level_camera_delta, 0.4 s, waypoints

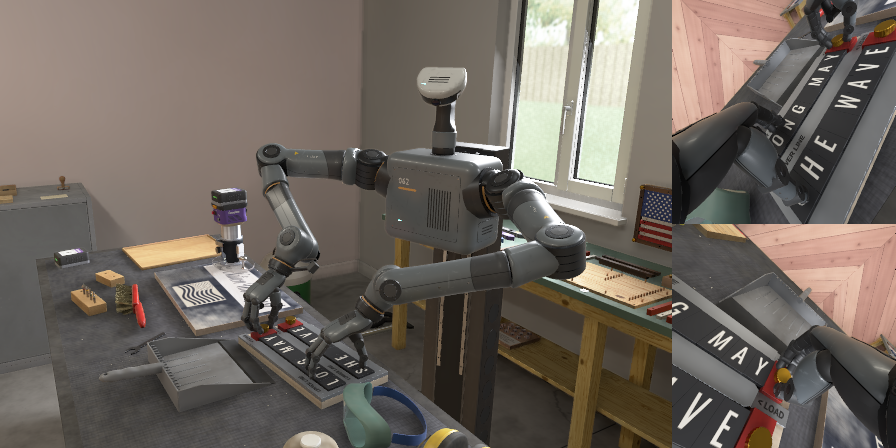R -174 624 1305, 1 100 -1, -79 0 -61, 19, tips 14 29 123, 25 63 124, 6 65 124, -13 41 58. L 8 630 1126, -2 100 -1, 99 2 16, 96, tips 18 9 122, 29 -106 123, 6 -107 124, -18 -107 121. Base. Camera 674, 0 27 96, 100 -1 0

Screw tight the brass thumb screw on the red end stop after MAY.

R498501500501508501486t507512497i500496499m500495498r500501499 L502507500501500497500t501499500m500502502 B500500500
